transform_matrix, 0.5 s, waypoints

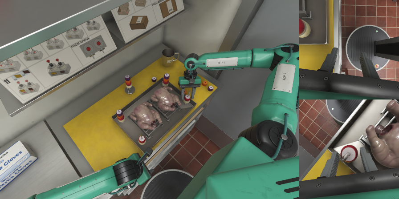R 408 -412 98, -32 28 -90, 66 75 0, 47. L 300 5 91, -7 -43 -90, -98 17 0, 49. Base. Camera 212 73 856, 38 -36 -86, -69 -72 0
right matrix: -0.680 0.657 -0.325 0.408 0.595 0.754 0.279 -0.412 0.428 -0.004 -0.904 0.098; gripper: 0.047
left matrix: -0.158 -0.985 -0.073 0.300 -0.888 0.174 -0.425 0.005 0.431 -0.002 -0.902 0.091; gripper: 0.049
base: 0.000 0.000 0.000

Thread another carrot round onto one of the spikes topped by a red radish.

right matrix: -0.681 0.657 -0.324 0.417 0.595 0.754 0.278 -0.423 0.427 -0.004 -0.904 0.122
left matrix: -0.158 -0.985 -0.073 0.300 -0.888 0.174 -0.425 0.005 0.431 -0.003 -0.902 0.091
